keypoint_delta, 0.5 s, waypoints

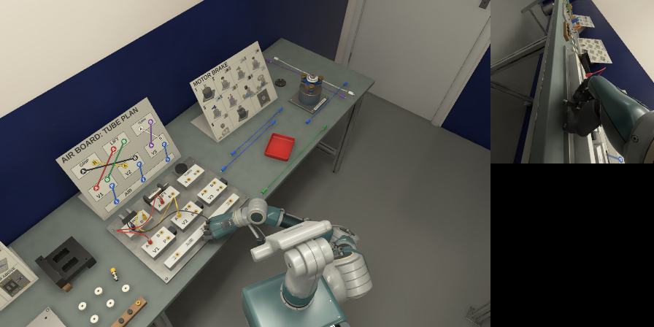R -126 1264 651, -49 83 27, -79 -28 -55, 16, tips 17 25 106, 17 69 108, 6 43 74, -10 40 66, -22 39 60. Base. Camera 2100, 0 79 62, 100 0 0

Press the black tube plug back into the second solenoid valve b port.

R500501500494497495506502504t501505500i501493500m500500499r500500500l501500500 B500500500
